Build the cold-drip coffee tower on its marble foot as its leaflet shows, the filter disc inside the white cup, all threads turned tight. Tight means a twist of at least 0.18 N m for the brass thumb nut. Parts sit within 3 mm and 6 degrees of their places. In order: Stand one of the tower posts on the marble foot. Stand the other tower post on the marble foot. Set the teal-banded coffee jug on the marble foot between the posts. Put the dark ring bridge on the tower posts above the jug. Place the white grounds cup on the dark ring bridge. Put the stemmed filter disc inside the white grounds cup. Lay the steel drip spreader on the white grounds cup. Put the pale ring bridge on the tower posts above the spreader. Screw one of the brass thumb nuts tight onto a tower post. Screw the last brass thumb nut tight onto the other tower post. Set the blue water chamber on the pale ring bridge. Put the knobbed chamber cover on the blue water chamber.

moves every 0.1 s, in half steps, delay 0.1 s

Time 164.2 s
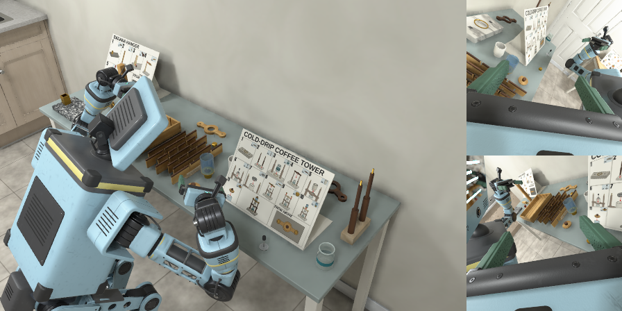C538 R468719505480523595592538511110e483784458 L408718624578528445455463418110e324768657

hold
R500496500 L500496500
R498488499e491490476 L498488499e492484499
R499476497e483480463 L498476499e486468497
R499466497e480468466 L498464499e486458497
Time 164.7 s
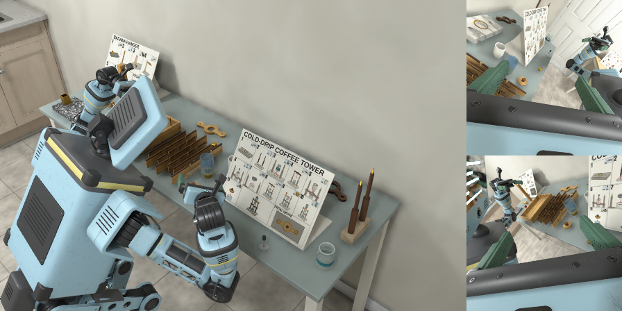C538 R467716505480523595592538511110e482781453 L408715624579528445455464418110e323764657

R498458499e483460469 L500458500e489452496
R500450500e486450468 L500450500e492446497
R500446500e489446469 L500444500501500498500e496444499
R500452500501500498500e491452478 L500452500e496450499
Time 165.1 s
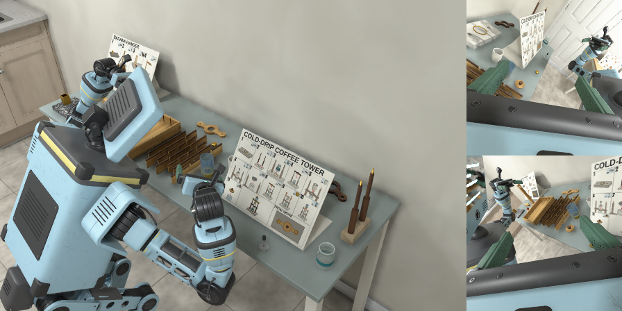C538 R467705505480523595592538511110e479770446 L408704624579528445455464418110e321752656

R500458500e491458484 L500458500e495456496
R500456500e491456484 L500456500e497454497
R500454500e492456485 L500454500e497452497
R500456500e492456487 L498456499e497452497
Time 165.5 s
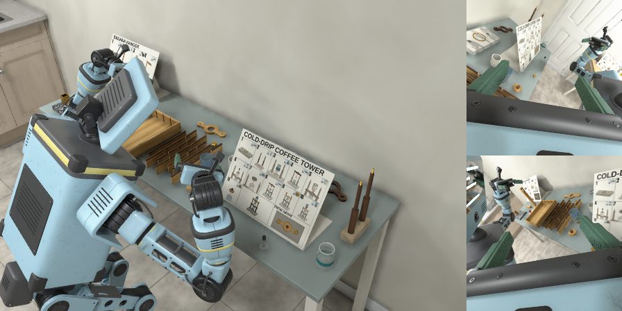C538 R467695504480523595592537511110e477760443 L408694624579527445455464418110e320742656

R500458500e491458489 L500458500e495454496
R500454500e492454487 L500454500e497452497
R500454500e493454489 L500454500e495452496
R500454500e493454489 L500456500e495452496
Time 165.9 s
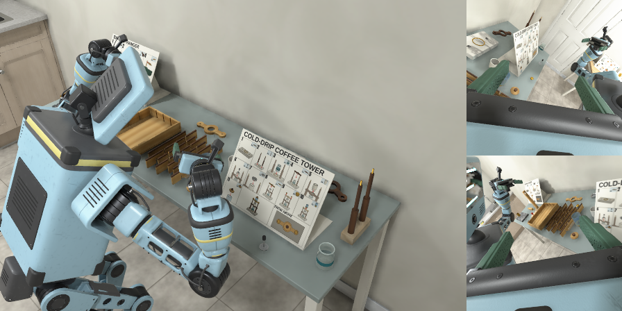C538 R467685504480523595592537511110e475749440 L408684623579527445455464418110e320732655

R500454500e491456489 L500456500e495452496
R500456500502500501500e489456488 L500454500e495452496
R500460500e489460490 L500458500e493454496
R501462498e489458490 L500462500e492456493
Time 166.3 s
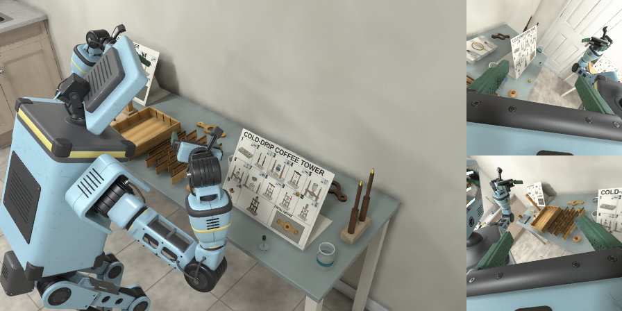C538 R467676505480522595592537511110e473740437 L408674623579527445455464418110e319721654

R500464500e487460489 L499466502e490458492
R502472501e484466492 L501474503e487462489
R501484503497500501500e484478492 L503486503e488472492
R503496503e491488490 L503496503499500502500
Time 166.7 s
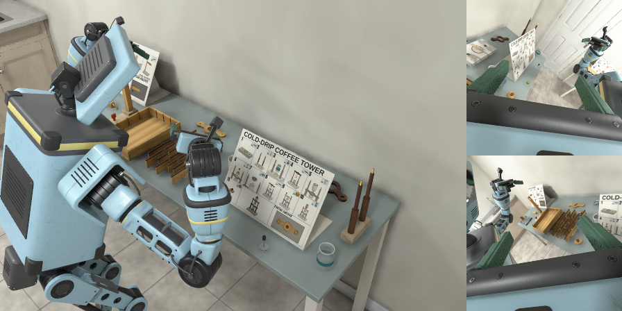C538 R467670505480522595592538511110e470733436 L408668624579527445455464418110e316713652

Re496496492 L502502501
hold
hold
hold
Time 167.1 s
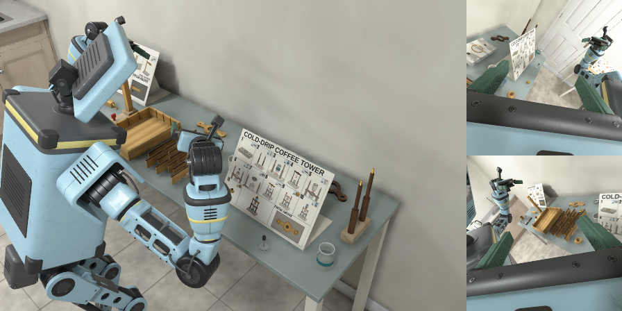C538 R468670505480523595592538511110e469732435 L408669624578528444455463418110e316713652

R511510512497506497500 L499506502504492501500
R525524525492514491500 L500514506509484503500
R538536536489520488500 L501522511515480507500
R547546543486524487500 L498528512516474510500
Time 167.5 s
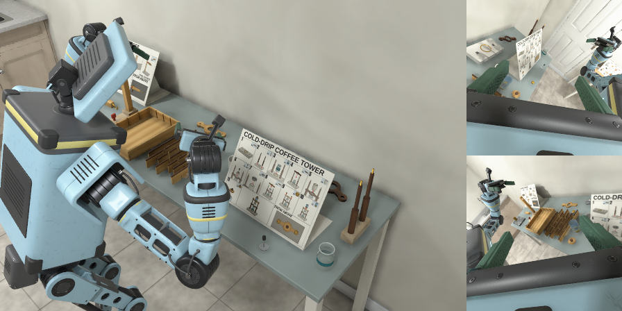C538 R473675510490528595594533500110e469732434 L408672625582533454464468412110e312711652

R549550548481526487500 L495530515516470510500
R550548546481528487500 L492532518516470510500
R550548546480528489500 L486536523514470513500
R550546545478528490500 L481538525514470515500
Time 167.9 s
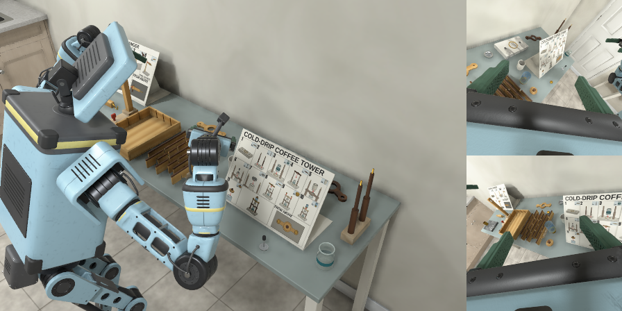C538 R484686520511542590595523477110e468728430 L407679629587545478488476404110e302707650

R548544544479528495500 L477540530512470515500
R547542541480530495500e517436489 L475542536510468514500
R547540541480530497500e528454516 L478544539509468516500
R547540541482530498500e536476544 L481544542509468518500
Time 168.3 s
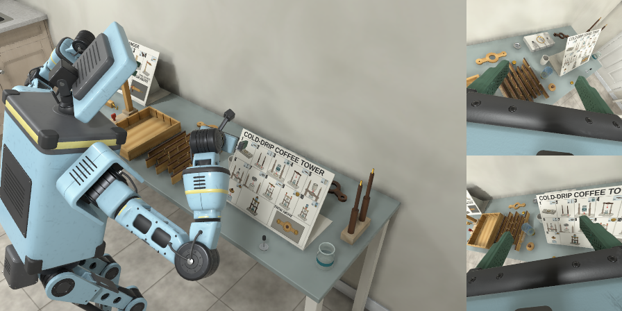C538 R494696529531555577588514455110e473715428 L402689637583555503513485402110e294703648

R549542542481532500500e541500567 L486544546507470517500
R550546540480530502500 L490546547507470517500
R547544541480528502500 L492546548507468517500
R546544539480528502500 L490546547505468516500
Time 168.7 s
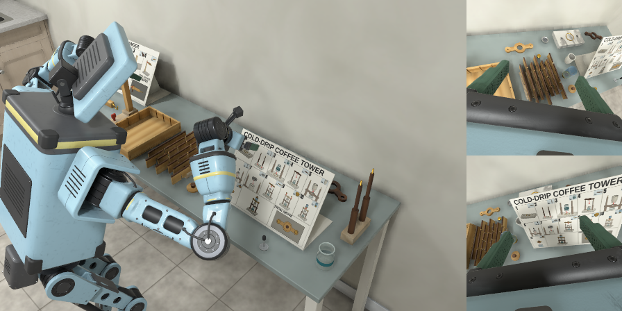C538 R505706538546566560576507435110e481717444 L399699647572564525538493408110e295704648

R538538532483524501500 L485546550503470516500
R526528524487518500500 L479546548501470515500
R513514513 L476542540501474511500
R505504504497502501500 L480534529499480508500
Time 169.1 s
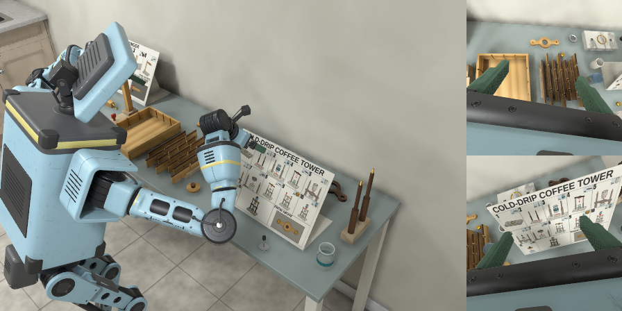C538 R511712544553571547566500425110e484718455 L396709657558571540557499418110e296705648

L487518514
R500498500500500500500 L496504505499496502500
L499500502
hold
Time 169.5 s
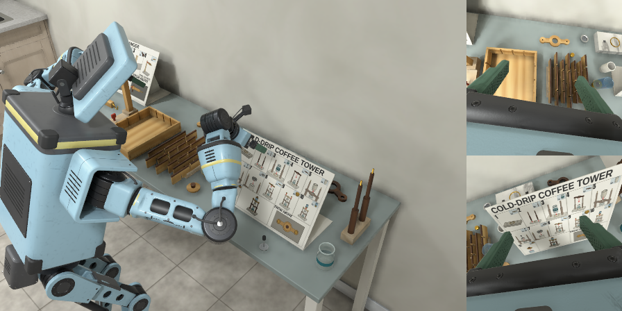C538 R511712544552571546566500425110e484718456 L394711659555572542561500421110e295705648

hold
B503496503
B509489508
B516481513
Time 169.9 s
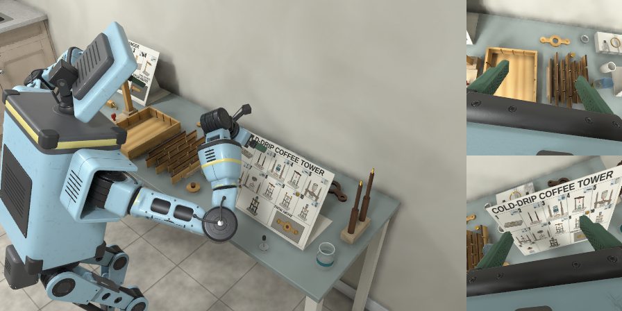C538 R512711545552571547567500426110e487718457 L394711660554572543562500422110e296705647

B521475517
B525471520
B527469521
B526470521
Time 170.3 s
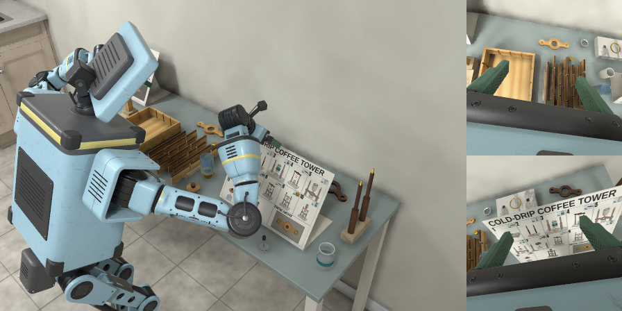C538 R527712551549571550571500430110e506718462 L402711659552572546567500425110e304705641

B523473520
B519477516
B514483512
B508490507
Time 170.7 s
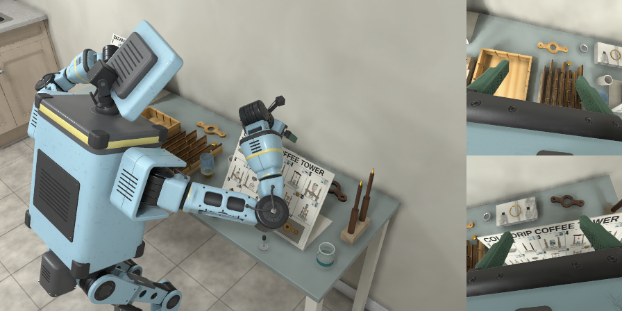C538 R539712558546572552575500433110e522718468 L409711659549572549570500429110e311705636

R496498500
hold
hold
hold
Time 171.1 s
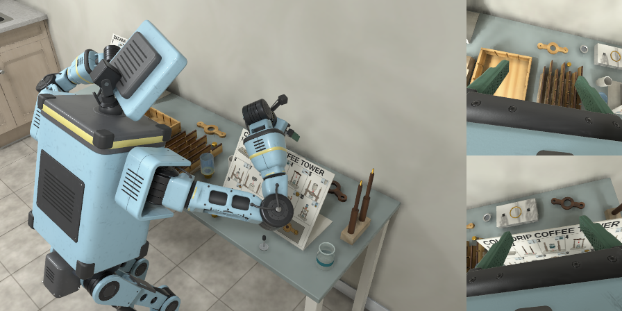C538 R539712558546571553575500434110e523718468 L408711659549572549571500429110e312705636

hold
hold
hold
hold
R502484483505498503460
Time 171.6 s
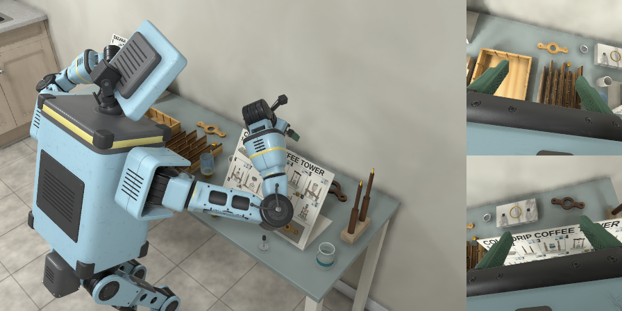C538 R539712558546571553575500434110e523718468 L408711659549572549571500429110e312705636

R507464463513494506460
R509448444519492507460
R508438433521490508460
R510436425518490509471
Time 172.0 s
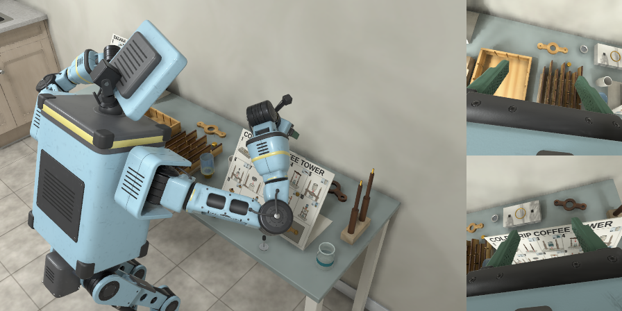C538 R541703549541567562578510438071e521714453 L409711659549572549571500429110e312705636

R512442419513492506500
R520466418503498499500
R527490422494502495500e470484434
R544516428488506492500e478520467
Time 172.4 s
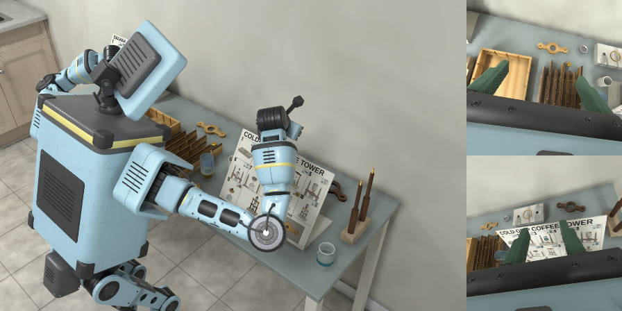C538 R544693532537564567580515441049e514708435 L409711659549572549570500429110e312705636

R564540433485512490500
R574554438485516490500
R575560441486518491500
R575566445490520493500
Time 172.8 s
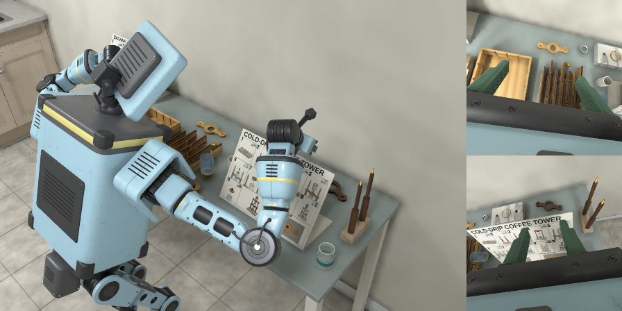C538 R557702517547567557575504434049e510717432 L409711659549572549571500429110e312705636

R576570453491522496500
R574576462495526497500
R570580470500530500500
R566578479502526501500
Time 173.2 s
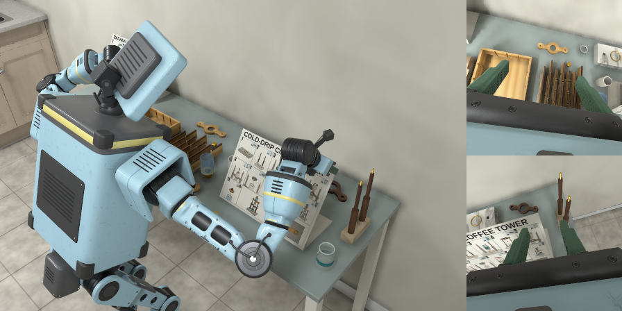C538 R573717508557568546563499423049e506727432 L408711659549572549571500429110e312705636

R557568492502520501500
R544552501500512500500
R530536508500506500500
R516520508
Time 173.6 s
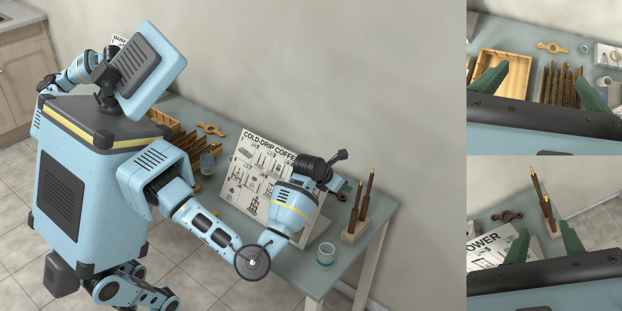C538 R584730506562568539553499415049e506730434 L409711659549572549571500429110e312705636

hold
R502502501
hold
hold
R507506503
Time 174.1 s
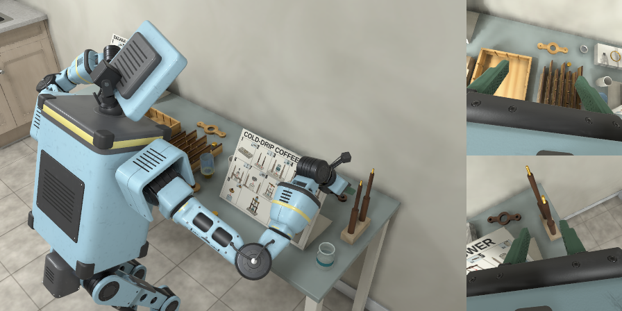C538 R586731507562568538553500415049e506730434 L409711659549572549571500429110e312705636

R522516509
R533524514
R540530517
R541534520
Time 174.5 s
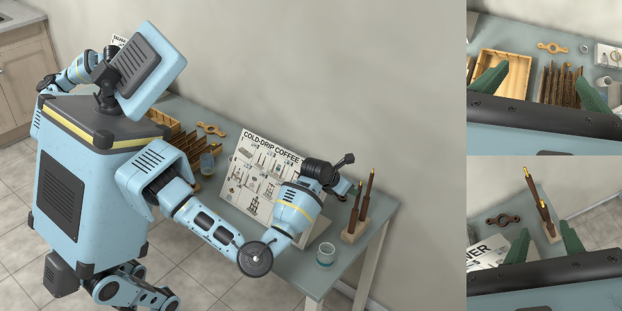C538 R591735509562568538553500415049e509730438 L408711659549572549571500429110e312705636

R541534522
R537532520
R533534518
R526528515
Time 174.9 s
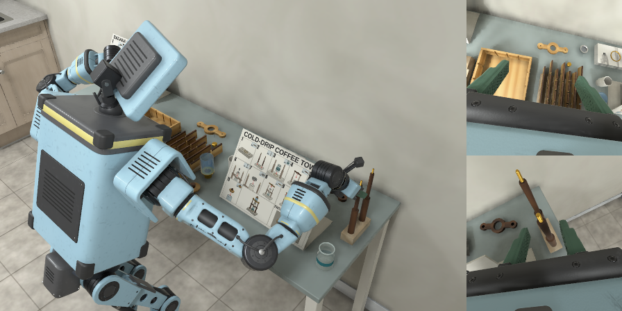C538 R600743513562568538553500415049e511733445 L409711659549572549571500429110e312705636

R515518510
R507508503
hold
hold
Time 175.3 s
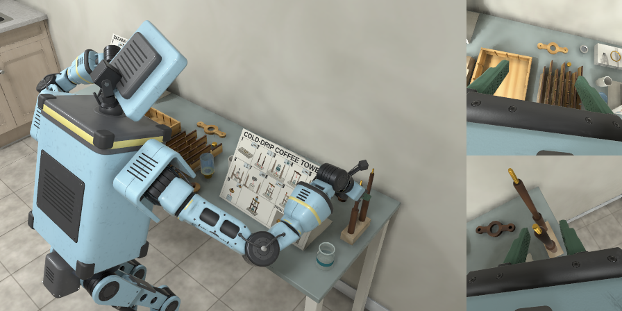C538 R603746515562568538553500415049e512733448 L409711659549572549571500429110e312705636

R500500500500502500460
R500500500500502500460
R499500502500500500460
R500500500500500500472
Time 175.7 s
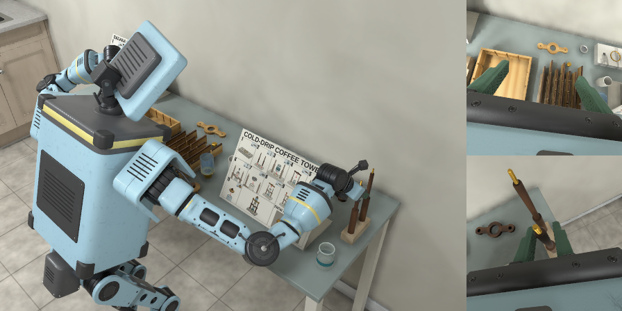C538 R603746515563568538552500415014e512734448 L409711659549572549571500429110e312705636

R500500500
hold
hold
R500484500
R500462500
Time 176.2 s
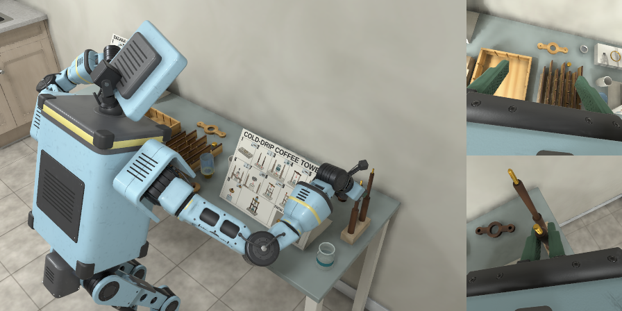C538 R603745515563568538552500415013e512733448 L409711659549572549571500429110e312705636

R498438504
R494424513
R486434538500502500500
R475458570500504500500
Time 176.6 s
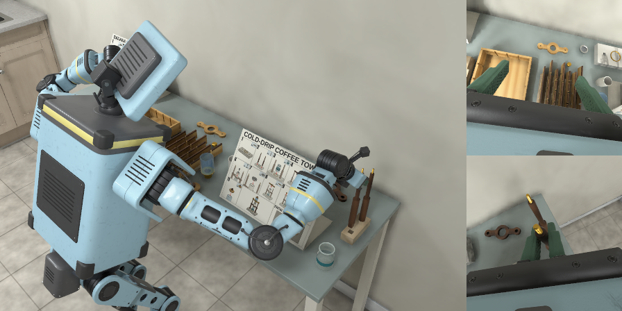C538 R601731518563568537551500414013e516728452 L408711659549572549571500429110e312705636

R467482591500506500500
R465488596500506500500e511512579
R465492594499506502500
R465494594
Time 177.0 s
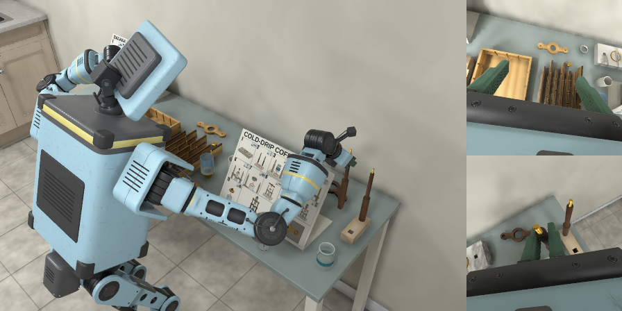C538 R594728539564569534547500412013e519730468 L409711659549572549571500429110e312705636

R466496593500504500500
R467492595499504502500e505488573
R466490597498500504500e509470569
R469488596497496505500e509460564
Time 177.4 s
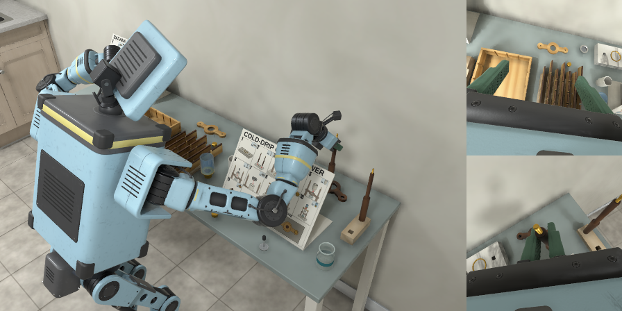C538 R587727560564570532546499411013e520727484 L409711659549572549571500429110e312705636

R468494593498492504500e503466562
R464502593499492502500e499472557
R458510591501494498500e494482553
R456514590502496496500e491484551
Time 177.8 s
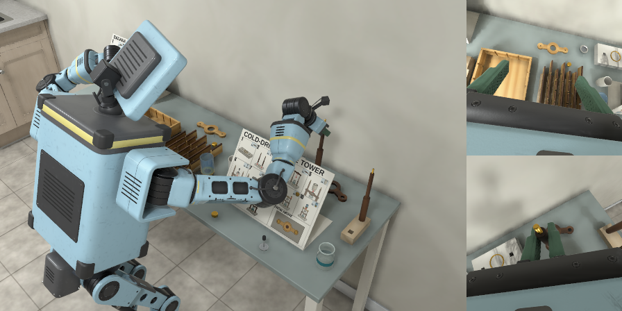C538 R579727580561571534550499413013e520720497 L409711659549572549571500429110e312705636

R454518591504496497500e491478551
R455518589504496497500e488476552
R459518580502498496500e486476551
R464514569502498496500e486480547
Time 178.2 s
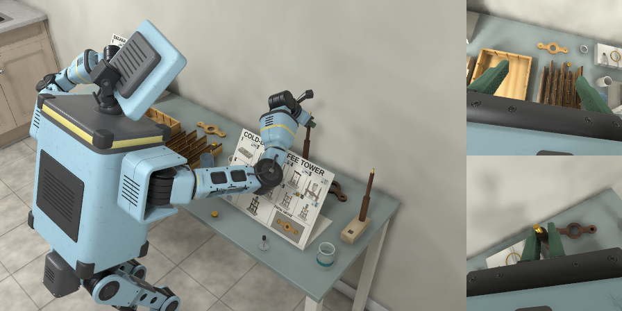C538 R570731600562569537552499414013e517716508 L409711659549572549571500429110e312705636

R471510555e490480535
R480508537e492486525
R489502519503500499500e494494513
R497502507e498498504
